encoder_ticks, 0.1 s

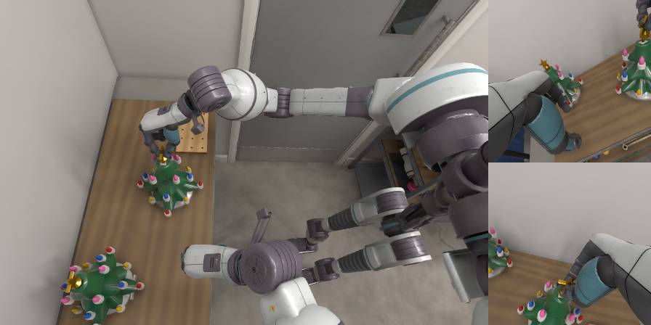R joints 55 32 -20 114 32 -99 51, 732 -222 298, 11 24 -96, 96 -29 4, 0, tips 21 44 153, 25 66 154, 9 56 78. L joints 110 49 -98 125 57 -72 80, 622 83 275, 0 -7 -100, -100 9 0, 30, tips 22 -23 153, 22 -93 155, 9 -54 93. Torso joints 539. Base. Camera 614 178 995, -14 -44 -88, -99 12 10
2671,2416,1825,3341,2407,920,2627,0,21,44,153,25,66,154,9,56,78,3303,2604,937,3475,2691,1232,2957,30,22,-23,153,22,-93,155,9,-54,93,539,0,0,2048

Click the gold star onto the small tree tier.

2672,2416,1825,3337,2412,923,2621,0,24,58,149,27,52,149,9,56,78,3303,2604,937,3475,2691,1232,2957,30,22,-23,153,22,-93,155,9,-54,93,539,0,0,2048
